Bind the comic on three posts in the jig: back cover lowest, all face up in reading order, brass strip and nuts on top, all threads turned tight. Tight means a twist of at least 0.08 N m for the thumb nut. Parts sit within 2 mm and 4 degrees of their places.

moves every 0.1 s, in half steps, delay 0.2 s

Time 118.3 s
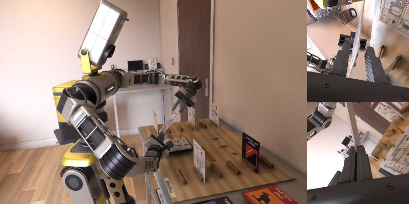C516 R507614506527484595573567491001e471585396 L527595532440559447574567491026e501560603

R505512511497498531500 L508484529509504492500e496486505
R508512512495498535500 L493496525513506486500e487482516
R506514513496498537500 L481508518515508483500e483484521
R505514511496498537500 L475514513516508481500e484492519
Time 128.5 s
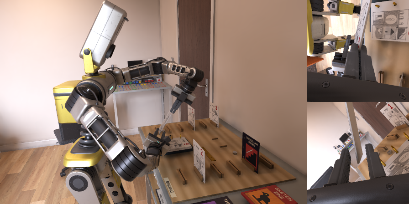C516 R505613514523481595584553490026e479589400 L520590517448585511584553490001e510539571

hold
hold
hold
L500500500500500500525
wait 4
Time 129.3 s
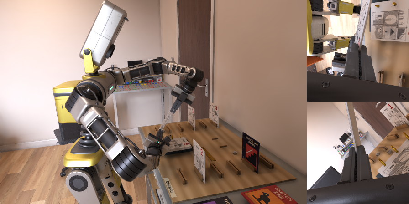C516 R505613513523481595584553490001e479588399 L520590517448585511584553490001e510539571

hold
L503496501
L508488497
L512478496e498478487
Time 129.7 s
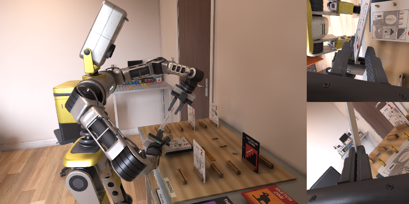C516 R505613513523481595584553490001e479588399 L520590517448585512584553490026e510539571

L517472496e495464482
R501502502499500506500 L520470501499498498500e493462486
R504506502500500517500 L519474506497498495500e491470501
R506508501499500527500 L510492518493496493500e491484528
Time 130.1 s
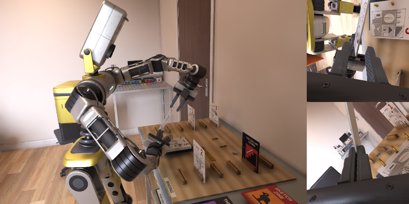C516 R505614513523481595584553490001e479588399 L523585516448585511584553490026e509535568

R507510500497500534500 L496520529489494491500
R508510502496500537500 L486538536486494487500
R508512502496500537500 L482542537488494486500
R507512500498500536500 L481542535489494488500
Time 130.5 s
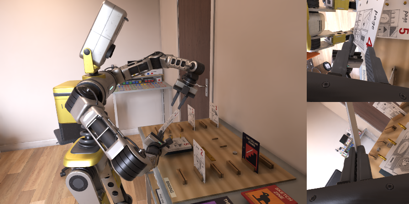C516 R507616514527490596568573489001e479587399 L524587522455589502588545489026e506532578

R507512500499498537500 L482542534488492489500
R508512502497498538500 L483542536486492487500
R508512502496500537500 L483542536486494487500
R507512500496500537500 L483540536488494489500
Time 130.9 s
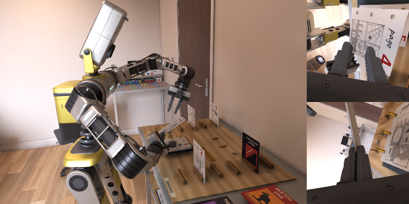C516 R509618514528499596545589488001e480585399 L520596530463593492593536490026e500535594

R506512498496500537500 L483538536489494488500
R506512501498500536500 L484536533489494488500
R506512501498498536500 L486534529489494491500
R506516501498498528500 L488528525492496491500
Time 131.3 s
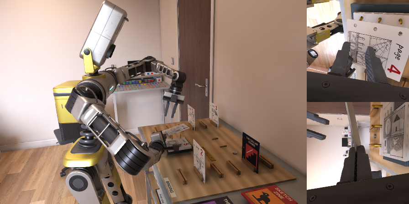C516 R510621514527508596522597486001e482583398 L517604536472594483596527492026e494539604

R503524501500500517500 L492522520493496493500
R500524500500500507500 L495514513
R500512500499500503500 L497506507499500498500
hold
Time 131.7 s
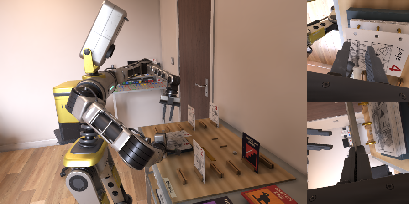C516 R511625514524514596503599485001e485580401 L514610542478594476598521493026e486543613

hold
hold
R500508500e506498505
R499516503
R499520503
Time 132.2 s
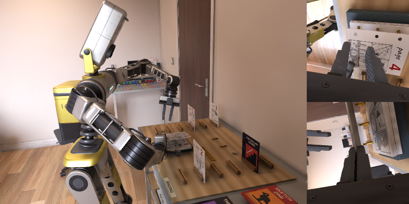C516 R511626514524514596503599485001e485581401 L514610542478595476598521493026e486543614

R500520500
R502522499
R500522500
R500516500497500499500
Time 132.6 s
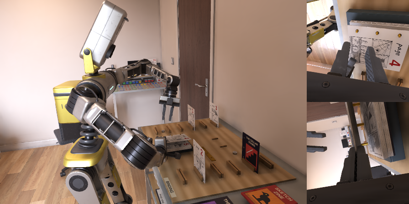C516 R511630514524514596503599485001e486582403 L514610542478595476598521493026e486543614

hold
hold
R499498498500500500512 L500502522502498499500
L501502548503496498500
